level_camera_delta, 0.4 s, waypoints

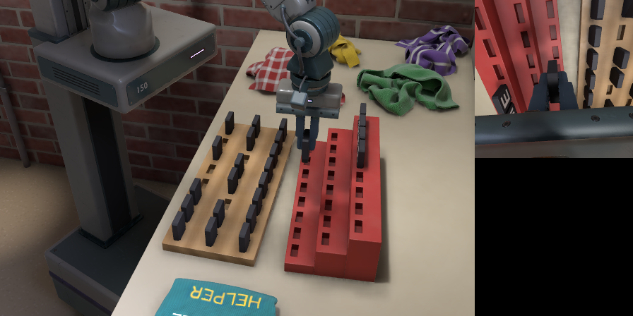R 113 636 866, 0 100 0, -97 0 22, 11. Base. Camera 821, -2 61 79, 100 3 0

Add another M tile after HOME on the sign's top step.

R592484492499497500489 B500500500
